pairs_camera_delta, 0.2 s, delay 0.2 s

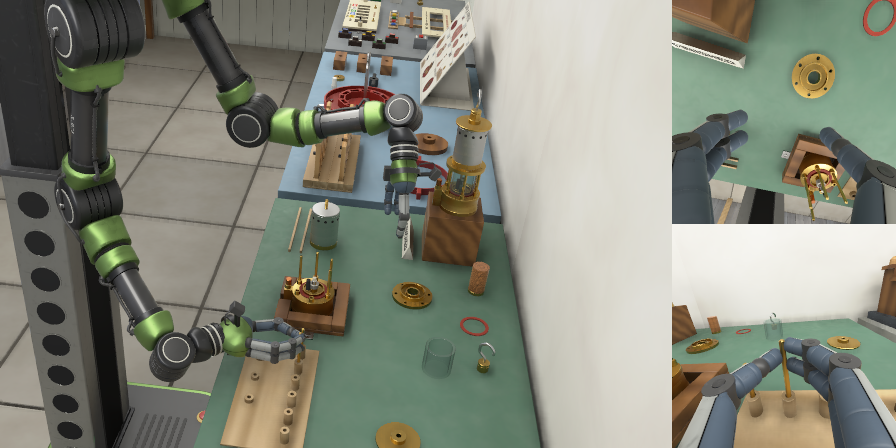R -76 222 1437, 100 7 2, -2 54 -84, 1, tips 0 -10 145, 12 8 146, -12 9 146. L 135 -10 1670, -8 84 54, 10 54 -83, 74, tips 0 46 145, 12 -45 147, -12 -45 146. Base. Camera 1901, 8 -84 -54

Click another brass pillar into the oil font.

R: position x=+53 y=-57 z=+0 rotation rx=+0.3 ry=-5.0 rz=-3.4 grip=-1 thumb thumb_x=+0 thumb_y=+12 thumb_z=-6 index index_x=+0 index_y=-10 index_z=-5 middle middle_x=+0 middle_y=-8 middle_z=-4 | L: position x=+0 y=+0 z=+0 grip=+1 thumb thumb_x=+0 thumb_y=+0 thumb_z=+0 index index_x=+0 index_y=+0 index_z=+0 middle middle_x=+0 middle_y=+0 middle_z=+0
